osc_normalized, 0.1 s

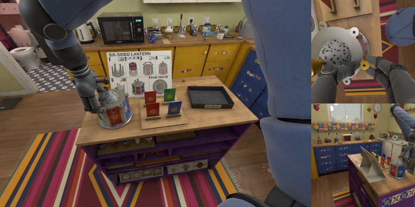R 576 157 167, 10 -5 -99, -97 21 -11, 12, tips 0 -18 177, 15 17 178, -15 17 177. Camera 137 -17 554, 72 -13 -68, -18 -98 0

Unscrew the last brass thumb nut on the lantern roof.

[-0.002, 0.006, -0.002, -0.029, 0.008, 0.292, 1.00, 0.000, -0.006, 0.003, 0.000, 0.000, 0.000, 0.000, 0.000, 0.000]
